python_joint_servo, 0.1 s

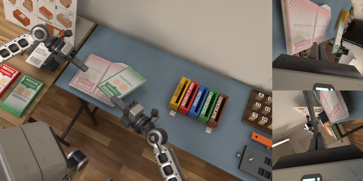R joints 72 44 -76 108 -39 26 -137, 440 33 141, 9 99 -12, -28 -9 -96, 4. L joints 75 68 -66 93 127 -71 32, 475 236 102, 15 -76 -64, 12 -62 77, 8. Torso joints 195. Base. Camera 254 -224 906, 32 26 -91, 63 -77 0
right.servo_j([1.263, 0.773, -1.326, 1.884, -0.679, 0.459, -2.397])
right.gripper.move(0.004)
left.servo_j([1.309, 1.183, -1.146, 1.632, 2.210, -1.245, 0.562])
left.gripper.move(0.008)
torso.move(0.195)
base.move(0.000, 0.000, 0.000)

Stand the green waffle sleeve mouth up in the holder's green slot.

right.servo_j([1.311, 0.891, -1.325, 1.932, -0.619, 0.344, -2.259])
right.gripper.move(0.000)
left.servo_j([1.339, 1.118, -1.149, 1.517, 2.187, -1.304, 0.540])
left.gripper.move(0.009)
